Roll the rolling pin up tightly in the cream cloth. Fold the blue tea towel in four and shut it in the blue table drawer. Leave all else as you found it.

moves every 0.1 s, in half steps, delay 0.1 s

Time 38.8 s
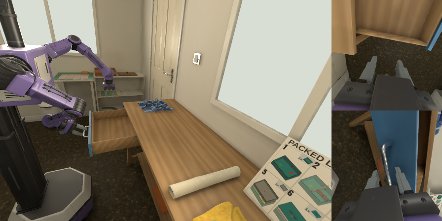C524 R360664485575557533552418523043e383589435 L381624566500600500408500460050e316518575

R499430498490500523500e552466484
R522428511485500532500e570444485
R539428520483500537503e577430482
R551432528483500539500e578422476
R560436537483500539500e573424470
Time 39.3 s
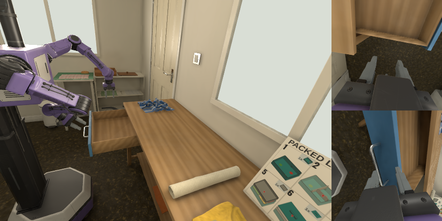C524 R360650485564571528565430529046e393582432 L381624566500600500408500460050e316518575

R570442546483500539500e564430464
R581448556483500539500e552442463
R588452563484500538500e542450466
R592454567484500538503e532460472
R595456568484500538500e522468483
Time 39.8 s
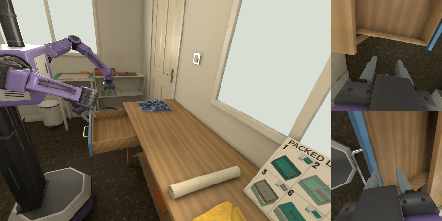C524 R374639495542589518581454536046e406569425 L381624566500600500408500460050e316518575

R595456568484500538500e512474496
R594456566484500538500e503480510
R594454566484500538500e494482528
R594454566486500537500e487480541
R588456565487500536500e477482557
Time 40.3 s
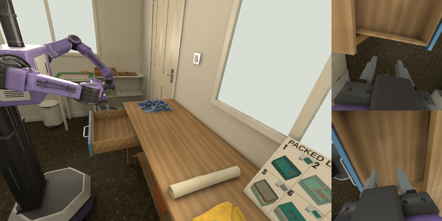C524 R393630508517598506590482539049e408563425 L381624566500600500408500460050e316518575

R563468547490498526500
hold
hold
R503498500
hold
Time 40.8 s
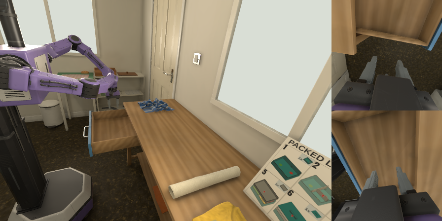C524 R405624517500600499591500540049e405561433 L381624566500600500408500460050e316518575

hold
B503500500
B512500500
B525500500
B538500501
